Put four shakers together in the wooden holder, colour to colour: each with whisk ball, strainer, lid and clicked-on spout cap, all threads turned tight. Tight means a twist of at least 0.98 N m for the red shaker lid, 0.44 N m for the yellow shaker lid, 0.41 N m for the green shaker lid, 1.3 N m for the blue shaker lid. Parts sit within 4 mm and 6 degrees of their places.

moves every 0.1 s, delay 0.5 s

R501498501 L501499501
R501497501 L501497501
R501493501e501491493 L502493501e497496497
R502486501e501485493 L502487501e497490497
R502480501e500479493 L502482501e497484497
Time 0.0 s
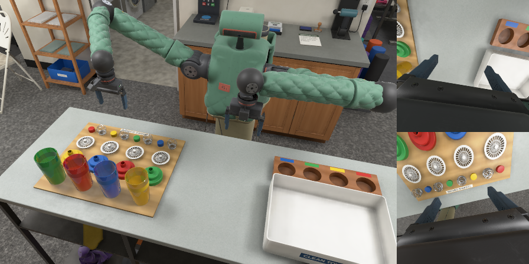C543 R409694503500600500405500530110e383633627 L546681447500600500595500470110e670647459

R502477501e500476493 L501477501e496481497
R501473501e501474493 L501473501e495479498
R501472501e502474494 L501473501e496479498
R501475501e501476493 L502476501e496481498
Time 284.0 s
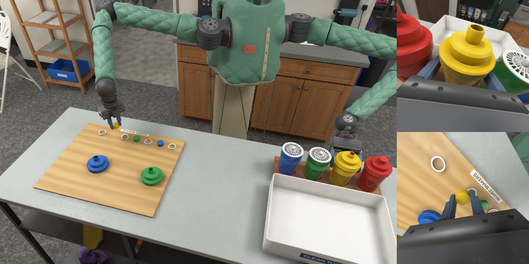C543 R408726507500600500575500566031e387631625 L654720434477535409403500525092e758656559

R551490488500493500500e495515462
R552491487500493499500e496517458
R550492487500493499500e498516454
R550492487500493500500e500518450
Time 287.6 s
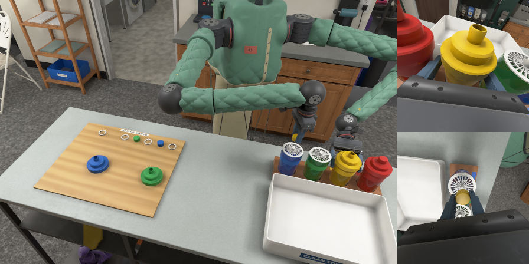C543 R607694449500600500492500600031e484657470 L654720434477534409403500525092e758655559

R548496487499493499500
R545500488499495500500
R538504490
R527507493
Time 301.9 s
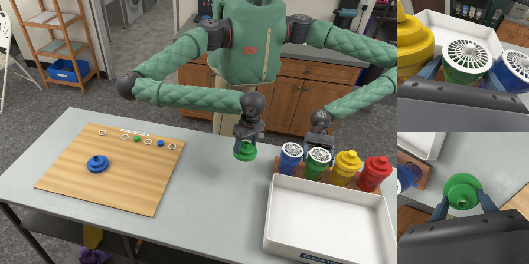C543 R556700442500600500414500448065e443659489 L628720441477535409403500525092e747658542

R550492501500490499500
R550492502500489499500
R550492502499489500500
R550494501499490500500
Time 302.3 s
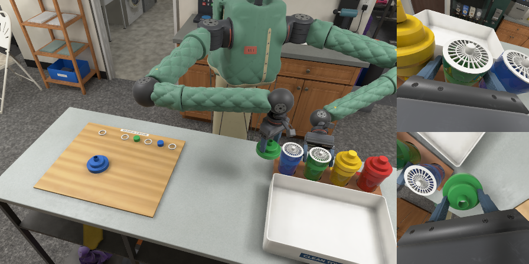C543 R579697443500600500423500436065e462657478 L628720441477535409403500525092e748658543

R550496501500490500500
R546499501500492499500
R539502501499496499500
R529506502
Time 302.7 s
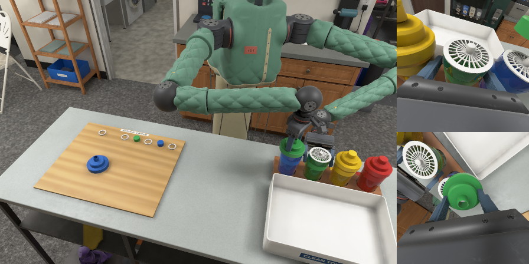C543 R602693442500600501435500424065e483655470 L628721441477535409403500525092e748658543

R516508502
R507508501
hold
R499500501
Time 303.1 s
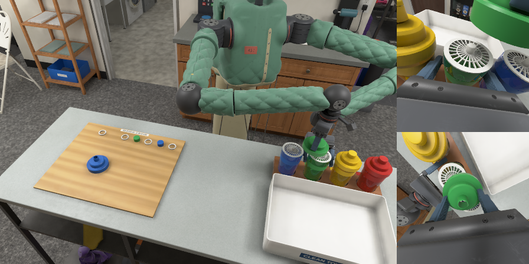C543 R624693442500600500445500417065e502655466 L628721441476535409403500525092e747658542

hold
hold
hold
hold
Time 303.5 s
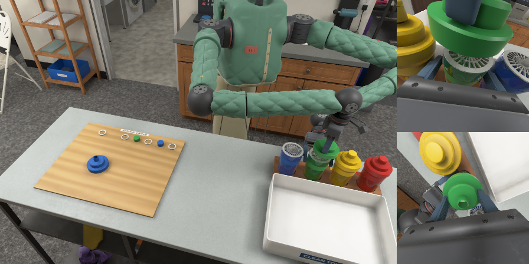C543 R631697442500600500445500416065e507656466 L628720441476535409403500525092e747658542

R497498501 L497498501
R496498501
L497498500
R498499501 L498499500
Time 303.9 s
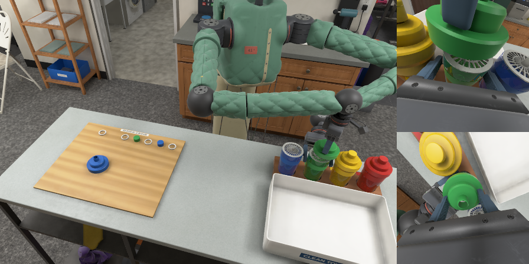C543 R631697442500600500445500416065e507656466 L628720441476535409403500525092e747658542

L499499501
hold
hold
hold
hold
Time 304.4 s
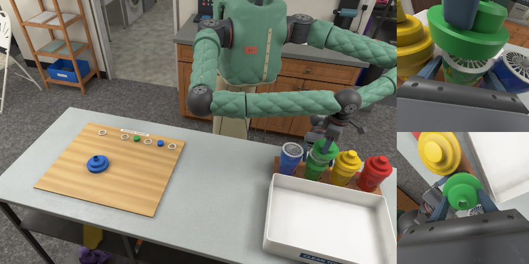C543 R630697442500600500445500417065e506656466 L628720441476534409403500525092e747658542

hold
R494499503
R490501505
R492505504
R497510502
R499512501
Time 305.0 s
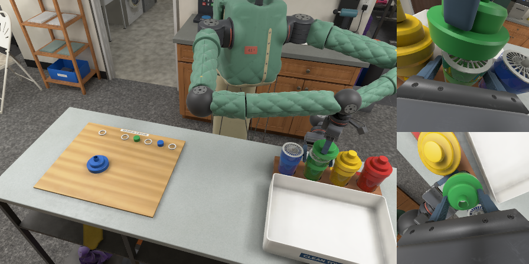C543 R630697442500600500445500417065e506656466 L628720441476535409403500525092e747658542

R499511501
R499509501
R499507501
R499506500
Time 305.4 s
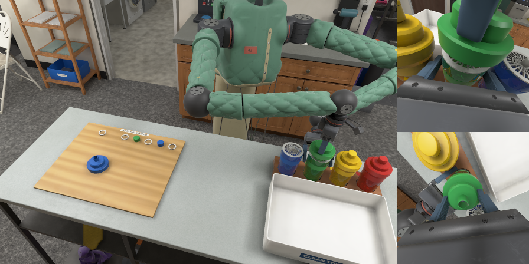C543 R627700443500600500445500417065e504658466 L628720441476535409403500525092e747658542

R498507500
R498508500
hold
hold
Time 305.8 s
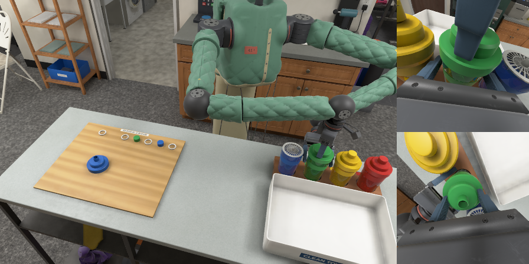C543 R628704443501600500445501416065e503660466 L628720441476534409403500525092e747658542

hold
hold
R498500500
R498493500
